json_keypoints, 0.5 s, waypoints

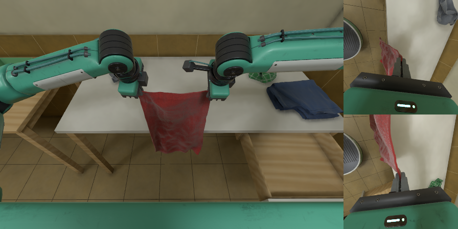R 518 -135 1110, 39 -1 -92, 92 -2 39, 3. L 528 113 1111, 39 -4 -92, 91 -11 39, 3. Base. Head 0 51. Camera 131 0 1480, 62 0 -78, 0 -100 0
{"right": {"points": [471.1, -133.8, 1219.8, 507.9, -134.4, 1105.0, 529.0, -134.7, 1114.1]}, "left": {"points": [480.5, 118.0, 1221.7, 538.0, 111.9, 1116.0, 517.2, 114.5, 1107.0]}, "base": [0.0, 0.0, 0.000], "head": [-0.001, 0.899]}

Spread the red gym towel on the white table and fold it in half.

{"right": {"points": [471.5, -134.7, 1184.3, 508.4, -134.5, 1069.5, 529.9, -134.9, 1078.8]}, "left": {"points": [481.3, 117.9, 1186.3, 539.2, 111.8, 1080.7, 517.5, 114.4, 1071.3]}, "base": [-0.8, -0.6, 0.000]}
